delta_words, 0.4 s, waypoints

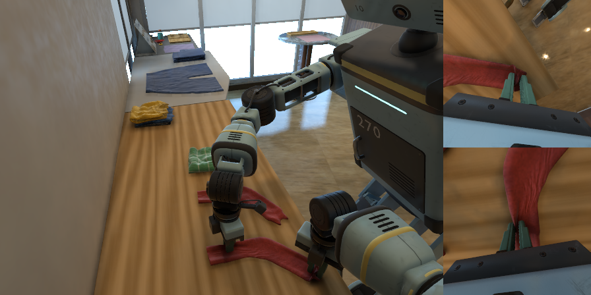R -5 631 479, 0 100 0, 32 0 -95, 10. L 209 631 400, -1 100 0, 78 1 -62, 14. Base. Camera 1445, -2 55 84, 100 4 0

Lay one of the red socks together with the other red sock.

R left 1 down 3 away 1 tipaway 0 close 8 L right 1 down 3 near 1 tipaway 0 close 9 B500500500
